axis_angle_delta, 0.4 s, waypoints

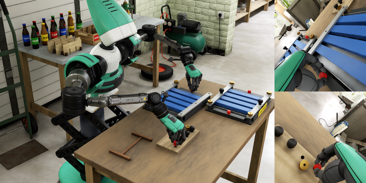R 573 -246 44, 0 1 -100, 100 0 0, 8, tips 15 36 123, 24 58 125, 5 60 124, -9 40 59, -21 39 54. L 473 282 41, 8 -3 -100, -79 61 -8, 9, tips 15 -34 124, 24 -57 125, 8 -58 125, -10 -43 56, -22 -42 51. Base. Camera 994 -1469 940, -40 80 -45, 90 44 0

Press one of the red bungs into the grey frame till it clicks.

right position: -3.4 5.4 3.5; rotation: -0.11 -0.06 -0.99 3.2; gripper: 0.0; thumb: 0.2 2.5 -1.1; index: -0.3 -1.4 -0.6; middle: 0.0 -1.3 -0.6; ring: -0.1 0.1 -0.1; little: 0.0 0.2 -0.3
left position: -0.2 0.1 -2.1; rotation: 0.06 0.99 -0.11 0.7; gripper: 0.0; thumb: 0.3 -2.8 -1.1; index: -0.2 1.3 -0.5; middle: -0.3 1.3 -0.6; ring: 0.0 0.0 0.0; little: 0.1 0.1 0.0
base: 0.0 0.0 0.0
